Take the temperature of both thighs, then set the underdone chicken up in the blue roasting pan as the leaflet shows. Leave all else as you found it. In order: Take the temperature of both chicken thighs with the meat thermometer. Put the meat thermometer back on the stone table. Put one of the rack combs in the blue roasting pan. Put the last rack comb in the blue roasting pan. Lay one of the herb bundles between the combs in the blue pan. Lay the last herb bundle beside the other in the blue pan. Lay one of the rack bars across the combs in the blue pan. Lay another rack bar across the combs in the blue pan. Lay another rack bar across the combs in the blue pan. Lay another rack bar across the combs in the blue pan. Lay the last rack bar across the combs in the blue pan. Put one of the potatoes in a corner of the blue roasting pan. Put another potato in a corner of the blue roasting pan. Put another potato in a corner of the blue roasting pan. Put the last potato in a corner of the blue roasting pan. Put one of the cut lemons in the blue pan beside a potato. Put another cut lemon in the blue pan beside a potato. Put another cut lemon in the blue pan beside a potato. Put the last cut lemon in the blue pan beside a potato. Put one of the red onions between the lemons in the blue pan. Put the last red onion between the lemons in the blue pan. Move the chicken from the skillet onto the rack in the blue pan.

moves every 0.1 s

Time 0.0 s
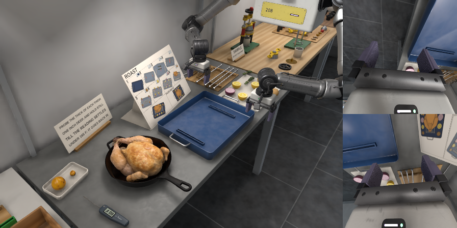C536 R539684576500600500423500564094e534640658 L601686499500600500423500564094e683646492

hold
R500498500 L500498500
R500491500e500491500 L500491500e500491500
R500483500e500482500 L500483500e500482500
R499476500e500477500 L499476499e500477500
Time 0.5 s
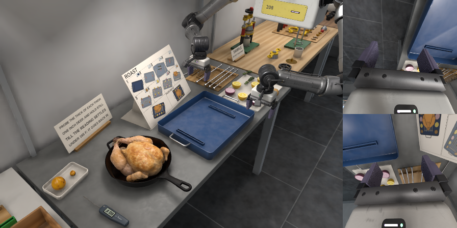C536 R539679576500600500423500564094e534637658 L601681499500600500423500564094e683642492

R499473500e499477500 L500473500e499477499
R500475500e499477500 L500475500e500478499
R500478500e499478500 L500478500e500478500
R500479500e500479500 L500479500e500479500
R500478500e500479500 L500478501e500479500
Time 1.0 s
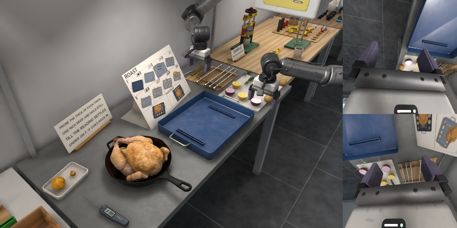C536 R539668576500600500423500564094e533625658 L601670499500600500423500564094e682631492

R500480500e500479500 L500480500e500479500
R500485500e502480500 L500485500e500480501
R500493500e502488500 L500493500e501487502
hold
hold
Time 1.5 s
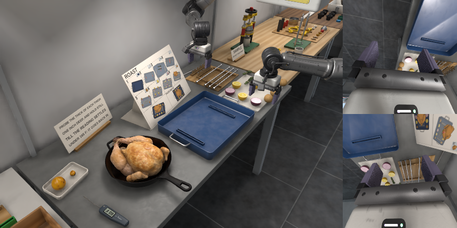C536 R539662576500600500423500564094e534618658 L601664499500600500423500564094e683623493

hold
hold
R519501497 L523500496500502500500
R539504494 L546501493500504500500
R553506492 L562503490500505499500
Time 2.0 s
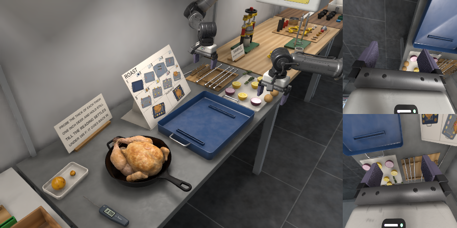C536 R546662575500600500423500564094e537621656 L610663497500600500425500566094e692622491

R551506493 L559503491500505500500
R546504494 L555502491500505500500
R548505493 L556502491500505500500
R549505492 L558502491500505500500
R547505493 L557503491500505500500
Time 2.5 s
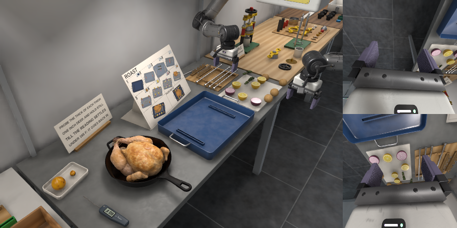C536 R574665571500600500423500564094e548632649 L643665492500600500432500573094e722611490

R537504495 L556503491500505500500
R526503496 L556502491500505500500
R513501498 L556502491500505499500
L556502491500505499500
L557502491500505500500
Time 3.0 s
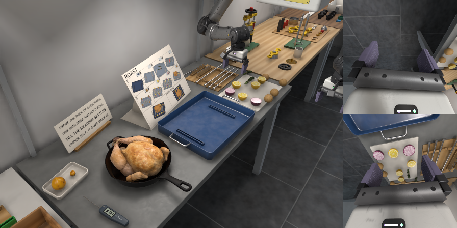C536 R584666570500600500423500564094e555636645 L670666488500600500438501579094e745589491

L557502491501505500500
L557502491500505500500
L556503491500505500500
L557503491500506500500
L557502491500506500500
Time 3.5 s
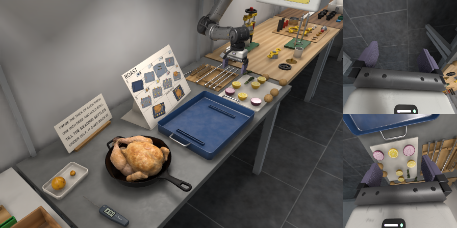C536 R584666570500600500423500564094e555636645 L702668483500600500447500585094e756563492

L557501491500505500500
L556502491500504500500
L556502491500505499500
L554502492500505499500
L544502493500504500500
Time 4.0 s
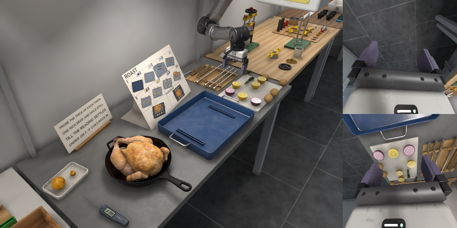C536 R584666570500600500423500564094e555636645 L729668479500600500454500589094e756546492

L531501495500503500500
L516501497
hold
hold
hold
hold
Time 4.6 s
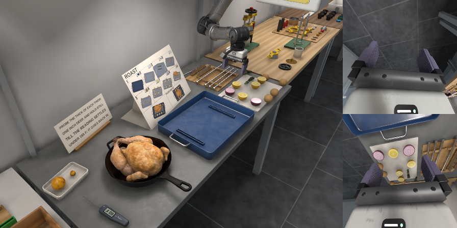C536 R583666570500600500423500564094e555636645 L737669478500600500457500590094e755544492

hold
B501500498
B505500493
R500500500 B511500484
B518500475
B524501466
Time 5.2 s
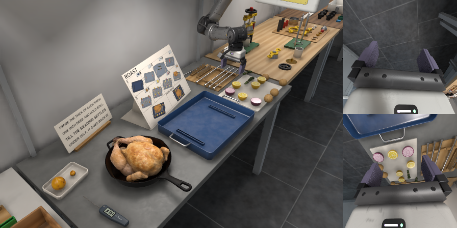C536 R580666570500600500426500567094e555636645 L729669471500600500461500592094e748544484

B531501458
B537502451
B542505444
B547507438
B553509431
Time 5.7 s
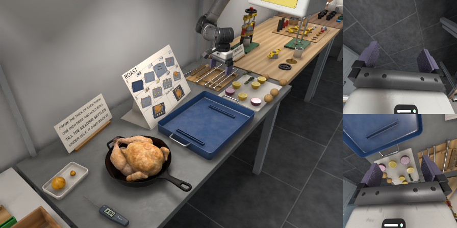C536 R565666567500600500438500578094e552636646 L697669446500600500476500597094e713544452

B558513426
B561518422
B563522419
B565526416
B565531414
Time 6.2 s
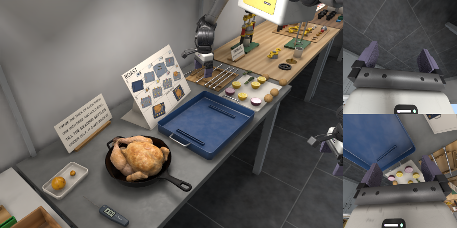C536 R540666562500600500464500593094e552636641 L629669406500600500507500600094e652544409

B564536414
B561540414
B557543415
B553545417
B548546420
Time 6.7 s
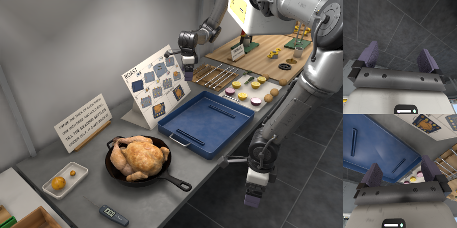C536 R521666554500600500495500600094e557636626 L558669379500600500537500593094e580544375

B542546424
B537544428
B531542433
B525539439
B521535446
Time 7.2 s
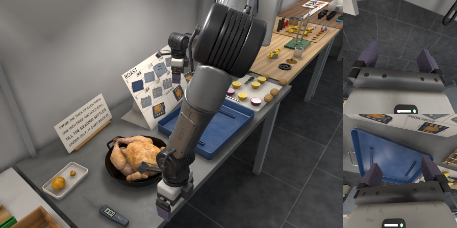C536 R511666547500600500520500598094e564636608 L502669369500600500559500581094e523544359

B517531453
B512526461
B509520469
B506514477
B504509486
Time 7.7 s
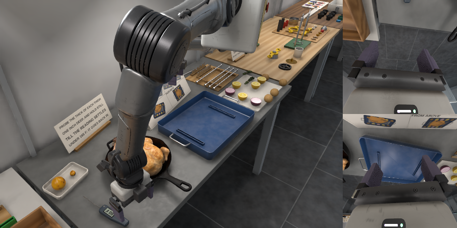C536 R508666544500600500533500594094e569636597 L476669368500600500569500572094e495544356

hold
hold
hold
hold
hold
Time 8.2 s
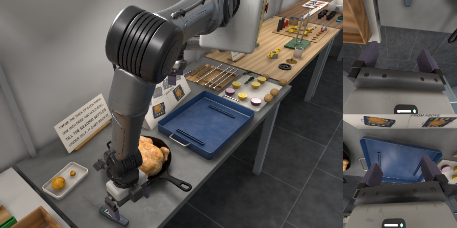C536 R508666544500600500534500594094e569636596 L474669368500600500570500571094e493544356

L489516511503497503466
L478533523505495507500
L473542530507494508500
L472540528507494508500
L472539526507494509500
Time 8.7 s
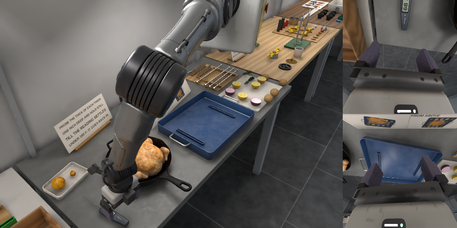C536 R508666544500600500534500594094e569636596 L464684379490599508564500577086e496563355

L473540527506494509500
L474540527506494508500
L476539525506494507500
L482535517504495506500
L490532509502497504500
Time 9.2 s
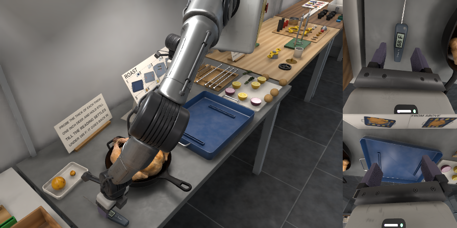C536 R508666544500600500534500594094e569636596 L451704391476596517556500583060e498590361

L496527503
L499523501
L500517500
L500512500
L500507499
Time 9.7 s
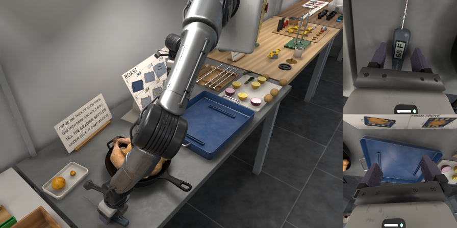C536 R508666544500600500534500594094e569636596 L450715392474595517555500584060e497599367

hold
L500501499
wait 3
L500500500500500500460
L500500500500500500460
L500500500500500500460
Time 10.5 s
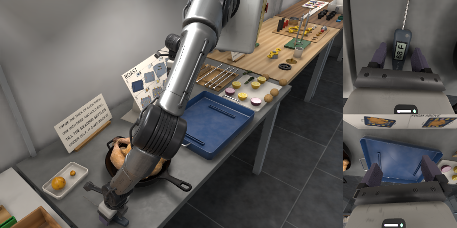C536 R508666544500600500534500594094e569636596 L450716392474595517555500583060e497600367

hold
hold
L500500500500500500460
L500500500500500500460
L500500500500500500465
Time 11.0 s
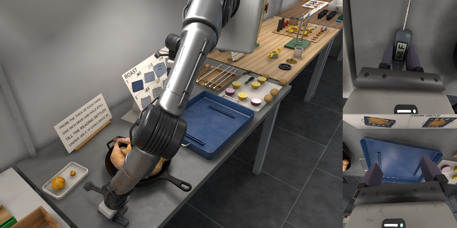C536 R508666544500600500534500594094e569636596 L450716392474595517555500583033e497600367

hold
hold
L500498500
L500488500
L500475500
L500461499
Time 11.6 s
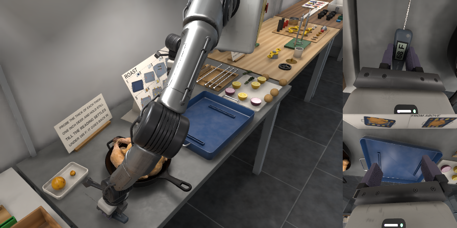C536 R508666544500600500534500594094e569636596 L450709392474595517555501584032e498596365

L500451499
L500446500
L500445502
L505447506500499498500
L511451512499498496500
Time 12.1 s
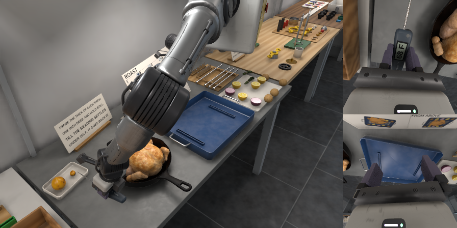C536 R508666544500600500534500594094e569636596 L452682393475596516554500584032e497572356

L520462522497496493500
L529473532495494490500
L535483539494492488500
L536488540493492487500
L537489540493492487500
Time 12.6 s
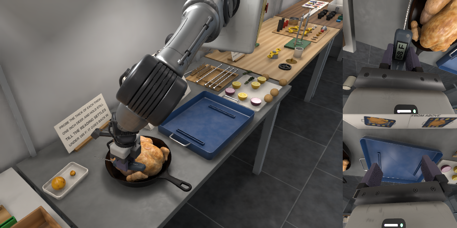C536 R508666544500600500534500594094e569636596 L468670411493600504543500590032e495566355

L537489540493492487500
L537489540493492487500
L537489541493492487500
L537489540493492487500e501547516
L537489540493492487500
